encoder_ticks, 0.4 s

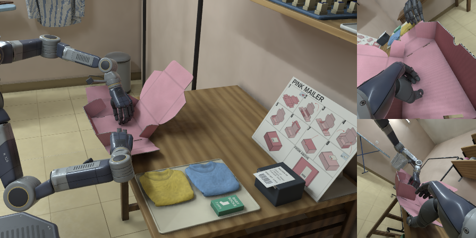R joints 59 39 -44 73 106 -95 -79, 478 -221 840, 16 65 -74, 17 72 67, 68, tips 15 5 124, 21 88 126, 4 88 125, -12 88 122, -27 90 109. L joints 30 81 -94 69 109 -54 -45, 557 55 798, -1 0 -100, -25 97 0, 23, tips 15 -28 124, 21 -65 125, 4 -65 125, -13 -66 121, -28 -68 109. Torso joints 464. Base. Camera 222 -1327 1596, 36 80 -49, 92 -38 5
2720,2487,1544,2880,3254,971,1147,68,15,5,124,21,88,126,4,88,125,-12,88,122,-27,90,109,2389,2973,973,2835,3288,1430,1534,23,15,-28,124,21,-65,125,4,-65,125,-13,-66,121,-28,-68,109,464,0,0,2048

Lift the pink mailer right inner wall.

2664,2509,1534,3014,3250,1070,1302,67,15,6,124,21,88,126,4,88,125,-12,88,122,-27,90,109,2391,2964,971,2830,3288,1433,1523,24,12,-26,125,21,-66,125,4,-66,126,-13,-66,121,-28,-68,109,464,0,0,2048
